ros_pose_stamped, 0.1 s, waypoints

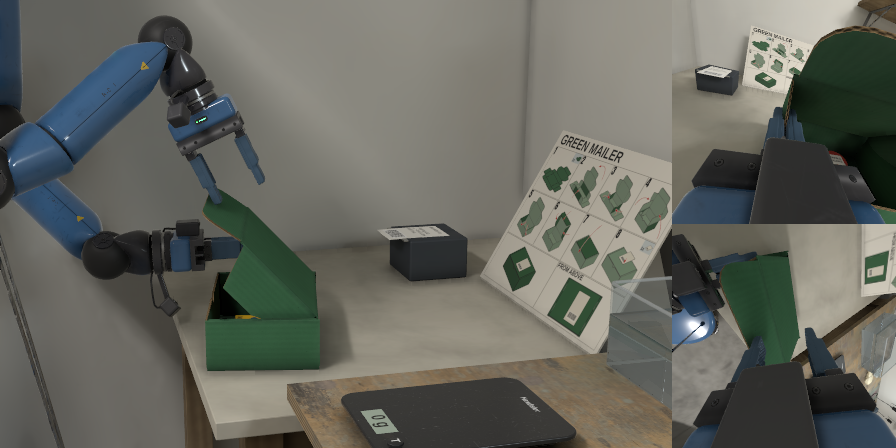R 446 -51 1088, 43 -3 -90, 90 -7 43, 58. L 469 50 970, 100 0 4, 0 -100 7, 7. Base. Camera 418 -1517 1379, 11 97 -23, 99 -12 0
right_pose: {position: {x: 0.4461, y: -0.0506, z: 1.0881}, orientation: {x: 0.717, y: 0.661, z: 0.150, w: 0.160}}
right_gripper: {position: 0.0580}
left_pose: {position: {x: 0.4686, y: 0.0499, z: 0.9701}, orientation: {x: 0.693, y: 0.022, z: 0.721, w: 0.024}}
left_gripper: {position: 0.0067}
base: {forward: 0.0000, left: 0.0000, turn_left: 0.000}

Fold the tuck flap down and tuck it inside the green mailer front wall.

right_pose: {position: {x: 0.4359, y: -0.0504, z: 1.0647}, orientation: {x: 0.718, y: 0.661, z: 0.149, w: 0.160}}
right_gripper: {position: 0.0589}
left_pose: {position: {x: 0.4690, y: 0.0497, z: 0.9706}, orientation: {x: 0.698, y: 0.026, z: 0.715, w: 0.025}}
left_gripper: {position: 0.0002}
base: {forward: 0.0007, left: 0.0001, turn_left: 0.000}
